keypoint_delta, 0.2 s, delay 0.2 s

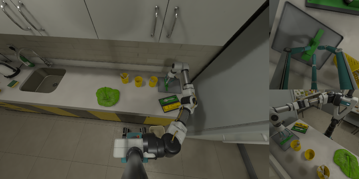R 400 935 614, 0 100 0, -99 0 11, 30, tips 0 -21 200, 18 11 200, -18 11 199. Base. Camera 1004, 0 88 48, 100 1 0

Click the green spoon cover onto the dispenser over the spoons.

R501508498504501500495501501t500499499i501500500m499500500 B500500500
